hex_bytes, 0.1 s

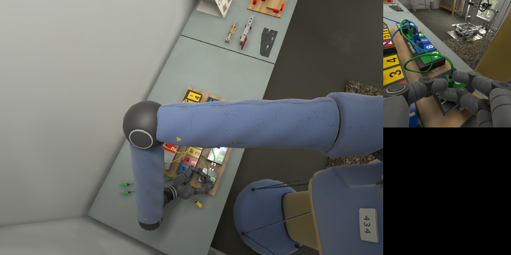R 8 1086 124, 73 54 41, 52 -5 -85, 0, tips 0 -10 159, 15 17 164, -15 -1 157. Base. Camera 2005, -5 95 32, 100 5 0

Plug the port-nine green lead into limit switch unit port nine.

800800800800800800FFF800800800800800800800800800800800800
